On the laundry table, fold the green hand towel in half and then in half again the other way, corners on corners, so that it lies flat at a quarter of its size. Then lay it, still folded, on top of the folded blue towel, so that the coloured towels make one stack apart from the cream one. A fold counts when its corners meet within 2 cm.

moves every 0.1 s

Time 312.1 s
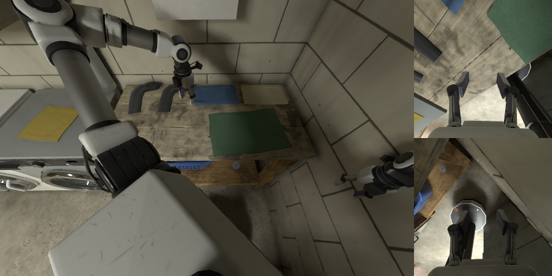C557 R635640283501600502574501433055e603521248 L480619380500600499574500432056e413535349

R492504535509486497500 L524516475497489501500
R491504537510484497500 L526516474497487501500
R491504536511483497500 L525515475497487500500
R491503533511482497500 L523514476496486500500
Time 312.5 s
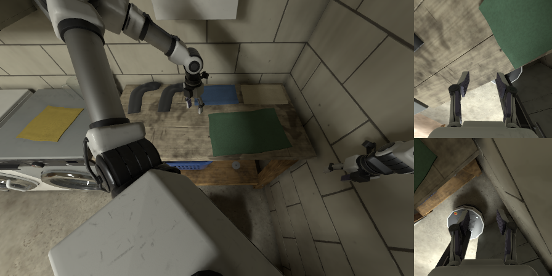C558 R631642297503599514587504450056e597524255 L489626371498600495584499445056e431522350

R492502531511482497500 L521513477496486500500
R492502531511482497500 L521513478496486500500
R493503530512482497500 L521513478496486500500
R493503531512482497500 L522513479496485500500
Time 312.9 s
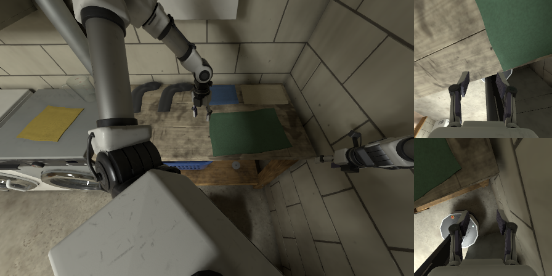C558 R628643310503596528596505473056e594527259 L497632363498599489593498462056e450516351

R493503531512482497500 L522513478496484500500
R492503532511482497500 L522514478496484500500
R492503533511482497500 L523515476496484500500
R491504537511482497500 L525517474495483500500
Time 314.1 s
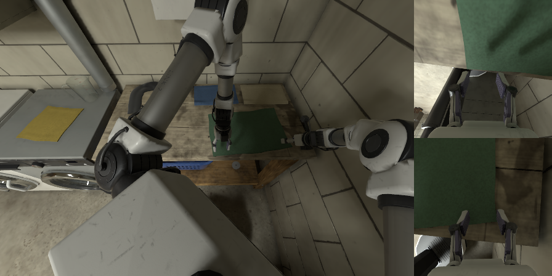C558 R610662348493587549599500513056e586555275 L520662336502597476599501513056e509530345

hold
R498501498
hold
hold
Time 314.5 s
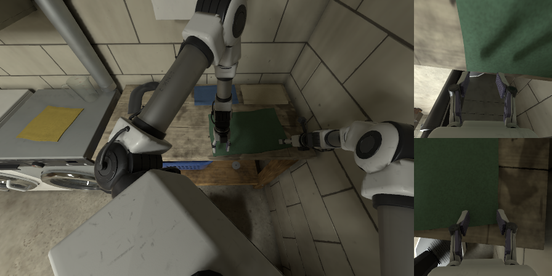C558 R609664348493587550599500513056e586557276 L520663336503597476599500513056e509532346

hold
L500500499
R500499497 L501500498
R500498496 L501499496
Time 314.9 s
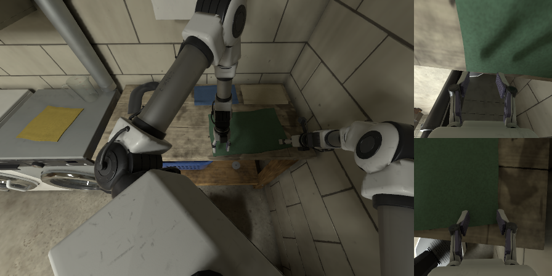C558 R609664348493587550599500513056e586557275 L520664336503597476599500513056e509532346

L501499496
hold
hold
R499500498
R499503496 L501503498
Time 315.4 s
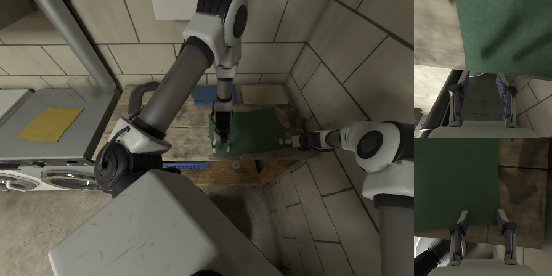C558 R609663348493587550599500513056e586557275 L520663336503597476599500513056e510532346

R499508493 L503509496
R500511491 L504512495
R500512492 L503512496
R500508495 L502508497
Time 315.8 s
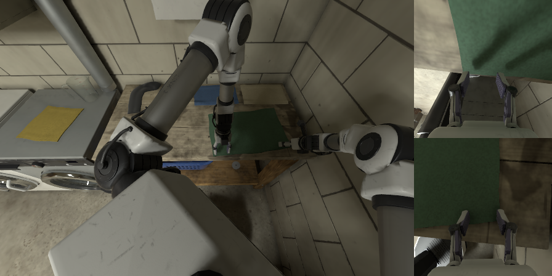C558 R609667346493587550599500513056e587559275 L521667335503597476599501513056e513536346

R499505497 L500505497
L500502497
R499501499 L500502497
hold
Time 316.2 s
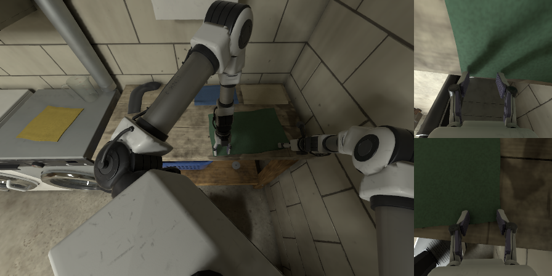C558 R609669346493587550599500513056e587560275 L522669335503597476599500513056e514538346

hold
R499499498
hold
hold
L499500497
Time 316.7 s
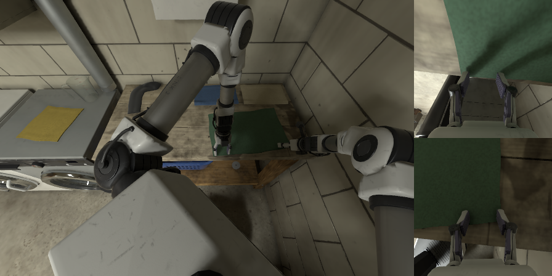C558 R609669346493587550599500513056e587561276 L522669335503597476599500513056e514538346

R499500498 L499501497
R499501499 L500502497
R499502499 L500502497
L500502497
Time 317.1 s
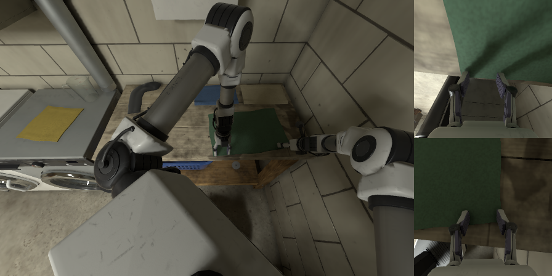C557 R609670346493587550599500513056e587561276 L522670335503597476599500513056e514538346

R500501498
hold
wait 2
R499501499
L500501497
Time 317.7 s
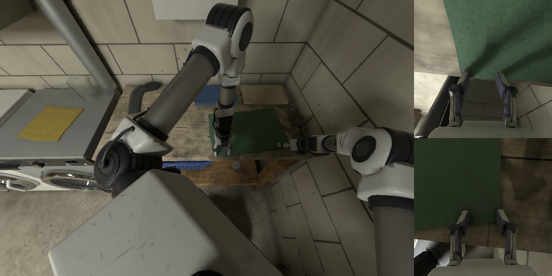C557 R609670347493586550599501513056e588562276 L522670335503597476599500513056e515539346

L500502497
R499502498
hold
L500501498
hold
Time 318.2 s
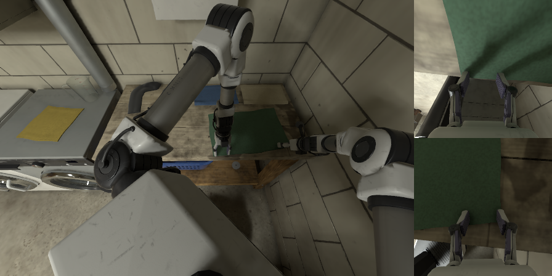C557 R609670347493586550599501513056e588562276 L522670335503597477599500513056e515539346

hold
R499502498500500499488 L501501498500500500488
R498502498 L504501499
R497502497500500500490 L509501499500500500490
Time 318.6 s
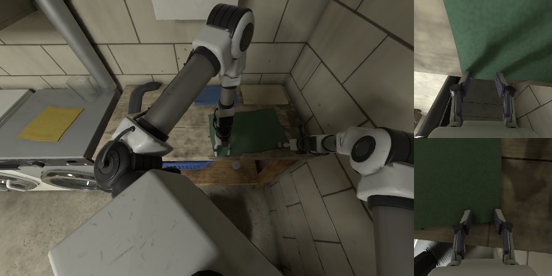C557 R609670347493586550599500513045e588562276 L522670335503597477599500513046e516539346

R497503497500500500490 L513502500500500500490
R497503497500500500490 L514501501499500500490
R496503497500500499490 L513501502500500499490
R496503497500500499490 L512502502500499499490
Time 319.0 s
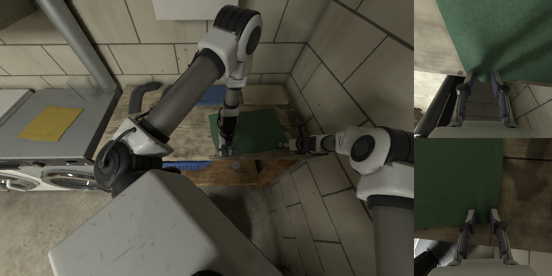C557 R608669347493586550599501513026e587561277 L527670335502597476599501513037e519539343

R497503497499500499490 L511502501500499499490
R497503497499500500490 L511502501500500499490
R498503498500500500492 L509502501500500499490
R498503498500500500493 L507502501500500499490
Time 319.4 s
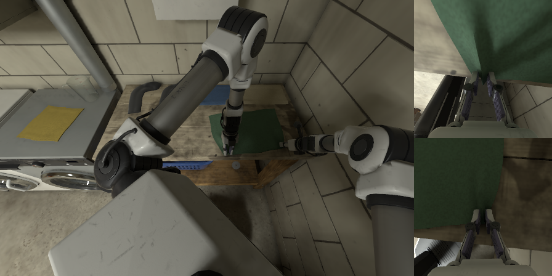C557 R607669346493586550599501513009e586561277 L530670336502597476599501513018e522539341

R499500498500500499495 L504500500500500499491
R499498498 L502498500500500499491
R499494498 L499493499500500499495
R499489498 L498488499
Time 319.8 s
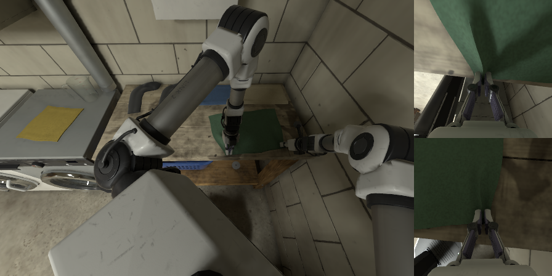C558 R606669346493587550599500513005e585559276 L531669336503597476599500513005e521538340

R499484497 L497484498
R499481497 L496483497
R499487497 L497488497
L499494497
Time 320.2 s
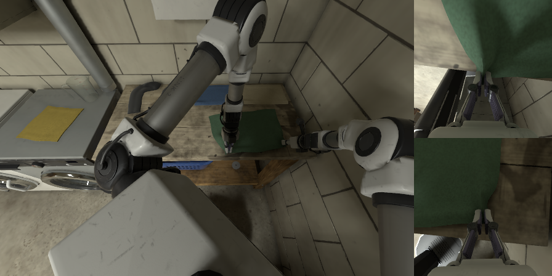C557 R606663346494587550599500513005e583554276 L530663336503597476599500513004e518533339

hold
hold
R500499498
hold
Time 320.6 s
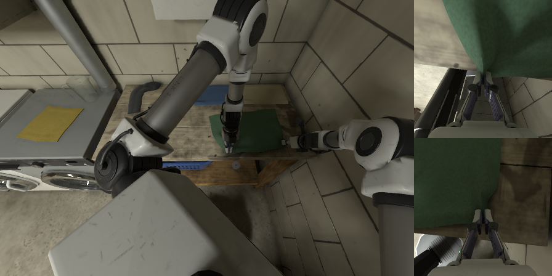C558 R606663346493587550599500513005e583554276 L530663335503597476599500513004e518532339

hold
hold
hold
R502489495499500503500 L502489500498501500500
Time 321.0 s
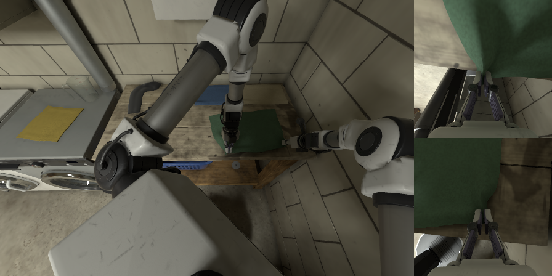C558 R606663346493587549599500513005e583554276 L530663335503597476599500513004e518532339

R505478492497501507500 L504478502496501500500
R509467488494502511500 L506467504494502500500
R510463486492502514500 L507462504492503500500
R512458484491502516500 L508456504489504499500
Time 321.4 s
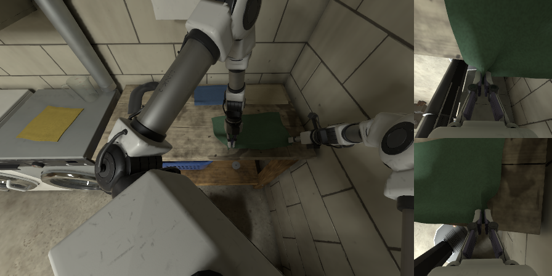C557 R609651342482588543598515510005e587547273 L532650337503595468599501510004e513525338

R512455482491502516500 L508453502487504499500
R512450479494502511500 L508448496485504499500
R510447476 L507446488484505499500
R507446474 L506445480485505499500
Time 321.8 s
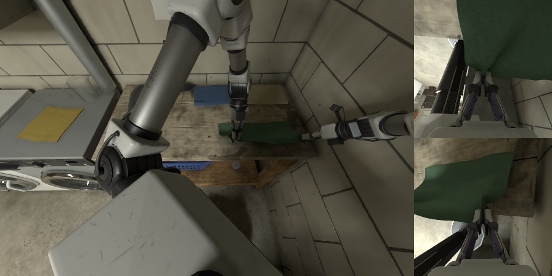C558 R614632334472588538596527507005e590536266 L535631335502587450600501505004e505516336

R504445472 L505446475488504499500
R504447472 L504448471492502499500
R504449470 L504452468
R504459463 L504465460
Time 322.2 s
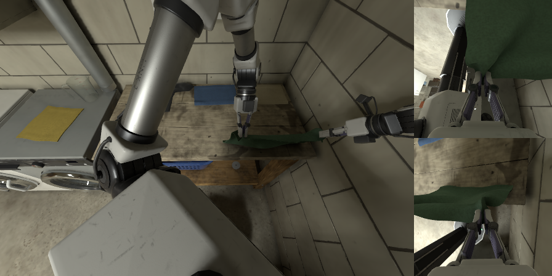C558 R615615325472588538596527507005e588519256 L536614327501583444600500502004e503504324

R504474456 L503484454
R503501457 L502511459
R502525467 L502533475
R500541494 L501542504500500500500
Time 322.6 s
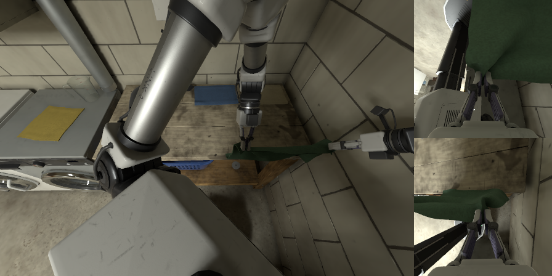C557 R617615311471588539596528507005e591512250 L537617314501582443600501502004e511503314

R499541521 L499538530503500500500
R497530543502500499500 L497525549506500499500
R496517553505501499500 L496515555510500499500
R496509555509501500500 L496508556513501500500
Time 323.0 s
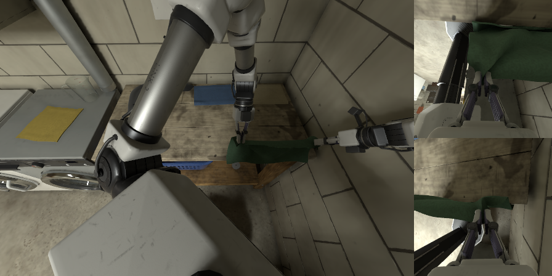C558 R616626325472587540596528508005e592524257 L537626330502586449600499502004e508510327

R497507555512502500500 L497508555514501501500
R499510555514502500500 L499511555515501501500
R500514556514503500500 L500515557515500501500
R499520555514502501500 L500520555515500501500
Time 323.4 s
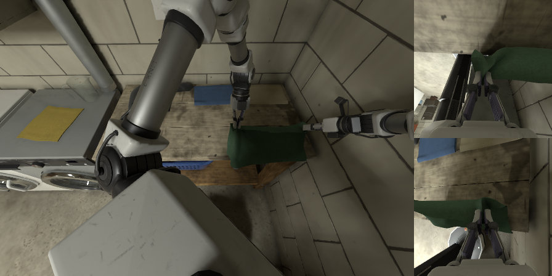C557 R616630345472581552596527510005e592538267 L536630350501593463600500502004e502515338

R499524553513502500500 L499523553514500501500
R498528547512502500500 L499528547513500501500
R499529540511503500500 L499530541511500500500
R499527531509502500500 L499527532509500500500
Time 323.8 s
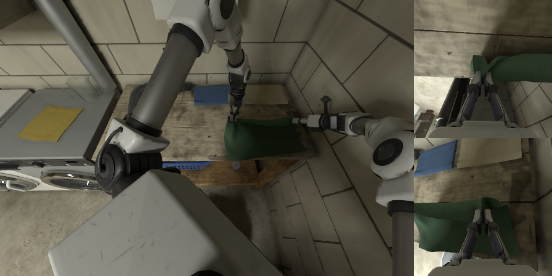C558 R615643365473572564596526511005e594559272 L536642370500598478600500502004e502524346

R500520522506502500500 L499520523507501500500
R500510510504501500500 L500511511
hold
hold
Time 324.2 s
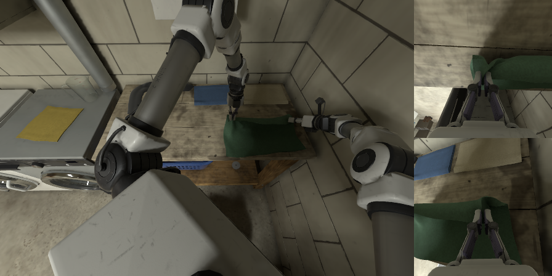C558 R615647370474569567596525512005e594571272 L536646375500598483600500501004e503529348

hold
hold
hold
L499499499
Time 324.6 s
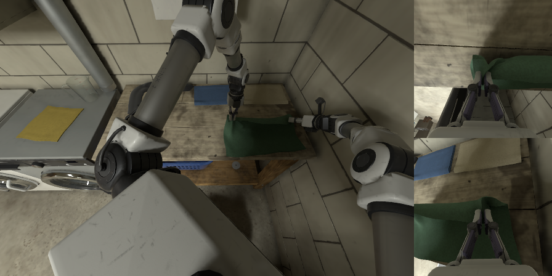C558 R615647370474569567596525512005e594571273 L536646375500598483600500501004e503529348

hold
hold
hold
hold
R502499489498500499500 L502499489
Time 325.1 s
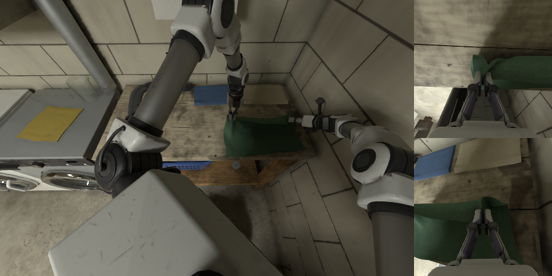C558 R615647370474569567596525512005e594571273 L536646375500598483600500501004e503529349

R505500480496500498500 L505500478499499500500
R509499468491500497500 L508500464
R511499461488499496500 L510501456498498500500
R511502457486499496500 L511502451498498500500
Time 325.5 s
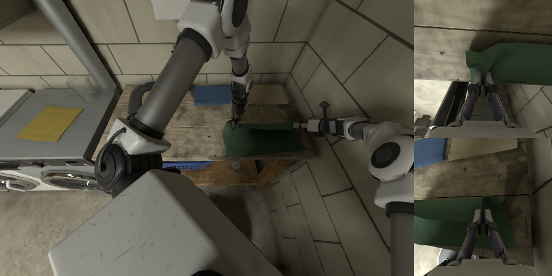C558 R619647359476577559597523509005e596562271 L539647362500598481600500503004e508526343

R510507457487499495500 L511505450497497500500
R507514458491499493500 L509511451497497500500
R504518460495499490500 L506518453497497499500
R502525463498499488500 L504526458497498499500
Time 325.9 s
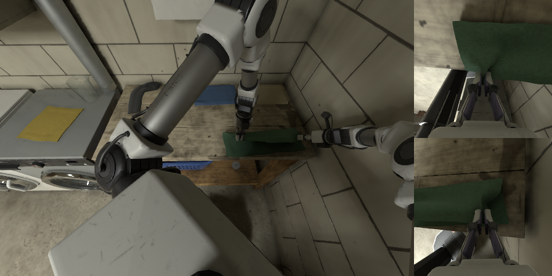C557 R621653344484585551599514508005e596554269 L542652344501598479600501507004e519526333

R501528470499499486500 L502530464497498499500
R499530481499500488500 L501532477
R498526492499500491500 L500529491499498499500
R497519499 L500523500
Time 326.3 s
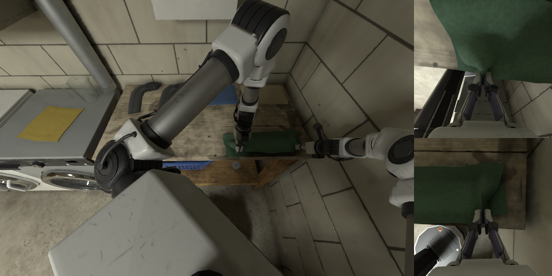C557 R621664338495587550600501509005e595554271 L543664337502597476600500509004e527534331

R495512502 L501516503
R495508501 L503511501500500500500
R494507498501500499510 L504507500500500500510
R496505497501500500505 L503505499500500500506
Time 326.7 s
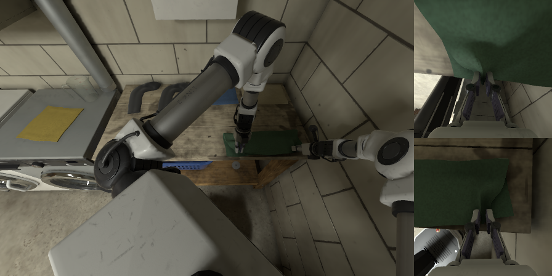C557 R620668339496587550600500509014e594558271 L544668338502597476600500509014e528539333

R498503498500500500510 L501503499500500500511
R504501499500500500500 L495502498
R508500499500500500530 L490501498500500500529
R511500499 L487500498
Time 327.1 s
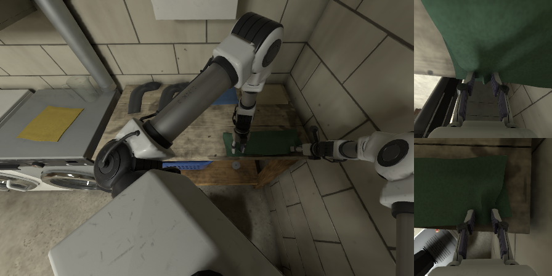C557 R622668339496587550600500509040e595559271 L542669338502597476600500509040e528540334

R512501500500500500526 L486501497501500500525
R514502501 L485502497
R514502501 L485502496500500500500
R509501500 L490501497
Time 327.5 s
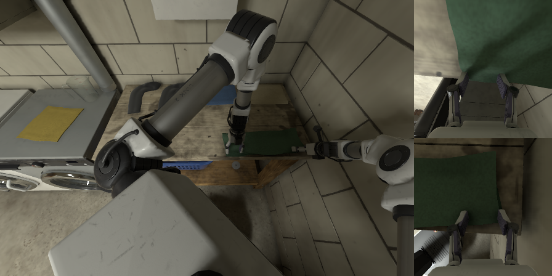C557 R627669340495587549600500509060e598563270 L537669337502597476600500509060e525539337

hold
hold
hold
R502488497499500500500 L500489498
R504475495498500501500 L502477499500500500506
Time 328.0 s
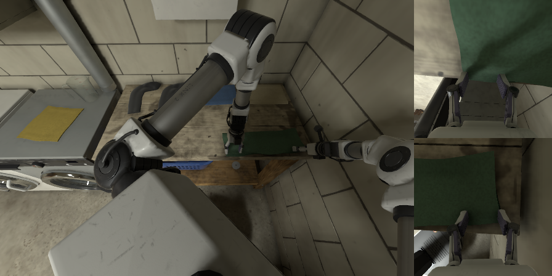C558 R628668340495587549600500509060e599562269 L537669337502597476600500509060e524539337

R506458489496501501500 L508462501502500500500
R505452480494501502500 L517457504504500500500
R503451468492501504500 L532464510506500501500
R502458457490500505500 L544478516506500501500
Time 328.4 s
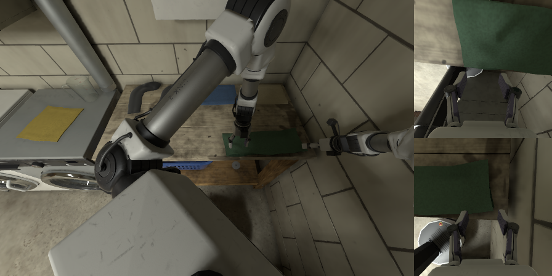C557 R630652333494590543600503508060e599547266 L543654339502598480600500509066e524527328

R500465450489500505500 L553491520507500501500
R499471447488500505500 L555496521508500500500
R497473445489501506500 L555498522509500500500
R496473443489501506500 L553499521509500500500
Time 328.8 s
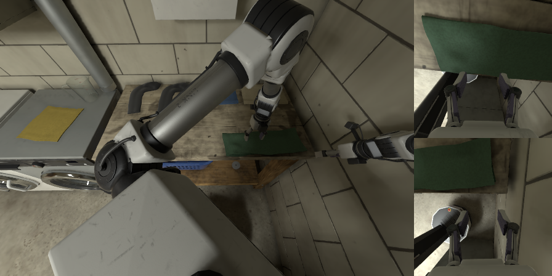C557 R630641317489594533599510506060e599531257 L561652346500599488600501509066e532531321

R496473444490500505500 L549507519508500500500
R496475448490500504500 L544515517507500499500
R497480458493500503500 L529523512505500499500
R497485469495500502500 L514524506
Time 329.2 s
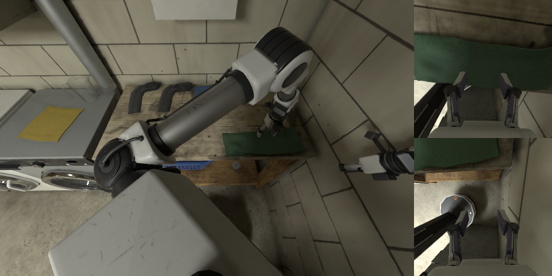C557 R629631295483596521599517503060e601519246 L580656354499600498600501509066e538544321

R498491482 L503517501502500499500
hold
hold
hold
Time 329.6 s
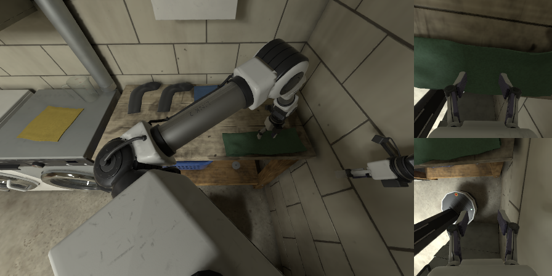C557 R629628291482596519598518503060e602516243 L581661354499600500600501509066e539547322

L499500500
hold
hold
R498499501 L497499500
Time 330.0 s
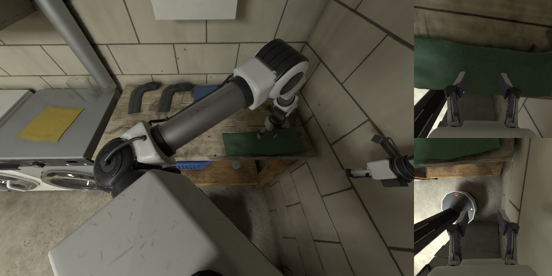C557 R629628291482597519598518503060e602516243 L581661354500600500600500509066e539547322

hold
hold
L499500500
hold
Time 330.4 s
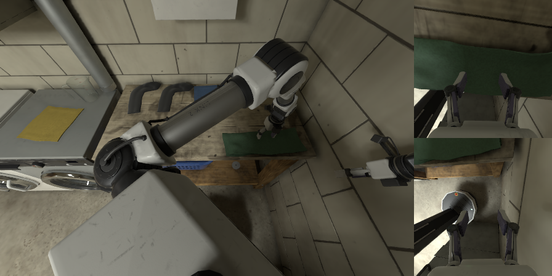C557 R629628291482597519598518503060e602516243 L581661355500600500600500509066e539547322

hold
L502507497500498499500
L504516495500496499500
L504522495
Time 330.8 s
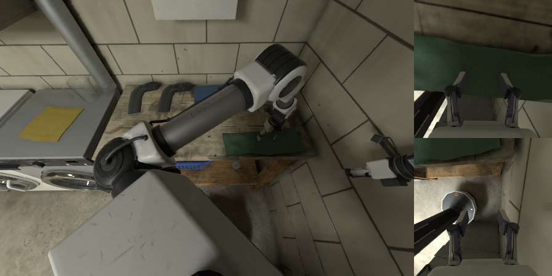C557 R629628291482597519598518503060e602516243 L582665354500600500599500512066e540550322

L502521497500498500500
L500514498
hold
hold
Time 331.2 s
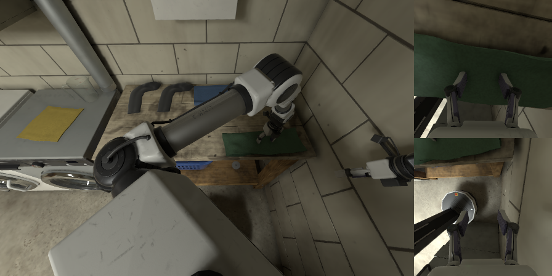C557 R629628291482597519598518503060e601516243 L583670353500600500599500513066e540555323

hold
hold
L499500500
L499501500
L499502500
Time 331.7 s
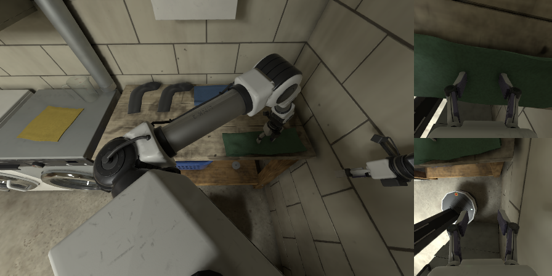C557 R629628291482597519598518503060e602516243 L583670353500600500599500513066e541555323

hold
hold
L499502499
L499502499500500500490
L499502500500500500490
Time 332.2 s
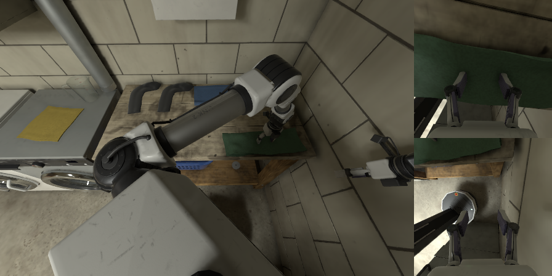C557 R629628291482597519598518503060e602516243 L583670353500600500599500513065e541556323

L498502500500500500490
L498504499500500500496
L498503499
hold
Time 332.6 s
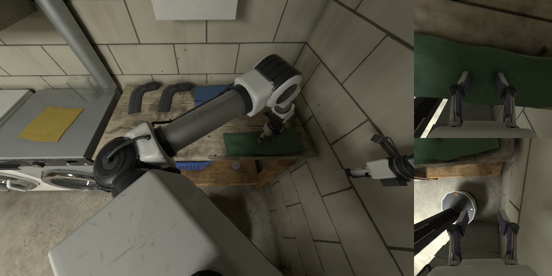C557 R629628291482597519598518503060e602516243 L583670354500600500599500513054e541556323

L498503499500500500490
L498503499500500500490
L498504499499500500494
L498503499
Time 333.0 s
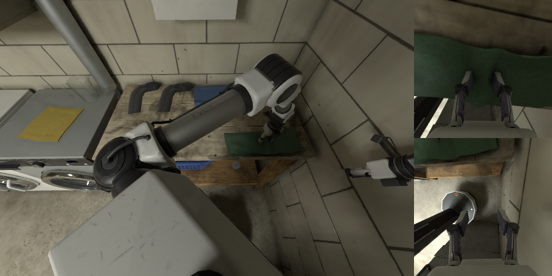C557 R629628291482597519598518503060e602517244 L583670354500600500599500513041e541555323

hold
L498503499500500500500
L499503499500500500490
L499503499500500500490
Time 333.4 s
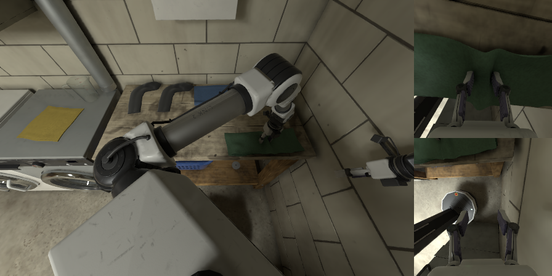C557 R629628291482597519598518503060e602516243 L583669354500600500599500513032e541555323

L498503499500500500495
hold
hold
hold
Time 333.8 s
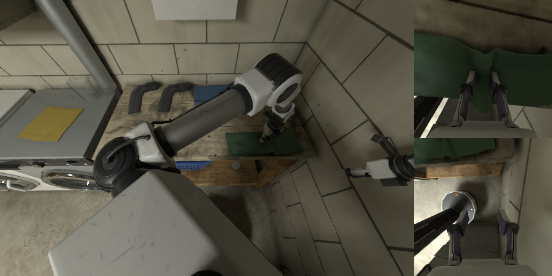C557 R629628291482597519598518503060e602516243 L583669354500600500599500514028e541555323

L498503499500500500490
hold
L499503499500500500497
hold
